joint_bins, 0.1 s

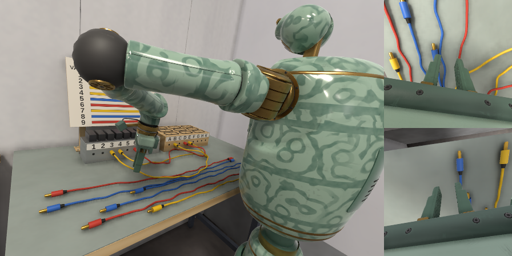R joints 92 80 -105 125 -139 97 -78, 358 -399 86, 4 -16 -99, -99 -10 -2, 27. L joints 110 71 -125 126 97 -88 152, 374 357 85, 8 15 -99, 93 -37 2, 27. Torso joints 362. Base. Camera -158 632 378, 71 -67 -23, -65 -74 15

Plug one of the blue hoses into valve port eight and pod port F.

124 133 126 125 129 120 132 62 119 128 129 130 121 129 136 62 129 128 128 128
